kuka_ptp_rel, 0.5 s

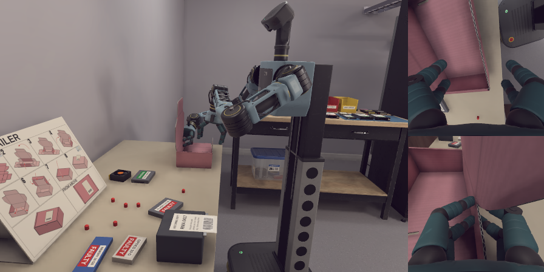R joints 8 46 -26 86 119 -53 -6, 485 -178 51, 32 87 -36, 95 -31 9, 0, tips 18 -7 129, 19 6 128, -19 5 129, -19 -7 128. L joints 57 21 -76 118 55 -102 66, 354 -2 121, 14 -5 -99, -92 37 -14, 91, tips 19 54 130, 19 -53 129, -19 -53 129, -19 53 129. Torso joints 771. Base. Camera 497 1248 464, -9 -96 -25, -100 8 3

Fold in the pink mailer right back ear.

L: PTP_REL {A1 -0.18, A2 -0.16, A3 0.13, A4 -0.27, A5 0.11, A6 0.03, A7 0.37}
L: GRIP(111.7)
L: SET_thumb({thumb_x 0.0, thumb_y 2.3, thumb_z -0.5})
L: SET_index({index_x 0.0, index_y -1.4, index_z -0.2})
L: SET_middle({middle_x 0.0, middle_y -0.5, middle_z 0.4})
L: SET_ring({ring_x 0.0, ring_y 1.6, ring_z 0.0})
